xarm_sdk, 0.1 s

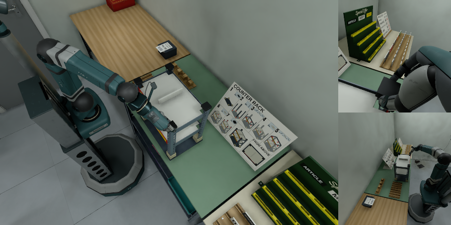R 325 -455 1188, 50 -10 -86, -11 -99 5, 20, tips 15 22 124, 15 68 125, 7 45 63. Base. Camera 89 -775 1908, 31 44 -84, 82 -58 0
arm.set_servo_cartesian([324.8, -455.0, 1188.3, 176.6, -30.8, -4.5])
arm.set_gripper_position(173)
arm.move_thumb(15.5, 21.7, 124.3)
arm.move_index(15.4, 67.5, 125.3)
arm.move_middle(6.8, 45.0, 62.6)
base.move(0.0, 0.0, 0.0)

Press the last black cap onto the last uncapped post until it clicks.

arm.set_servo_cartesian([324.5, -455.4, 1187.4, 176.7, -30.8, -4.5])
arm.set_gripper_position(35)
arm.move_thumb(16.5, 39.7, 119.3)
arm.move_index(17.4, 50.5, 120.3)
arm.move_middle(6.9, 44.3, 62.7)
base.move(-0.1, 0.0, 0.0)
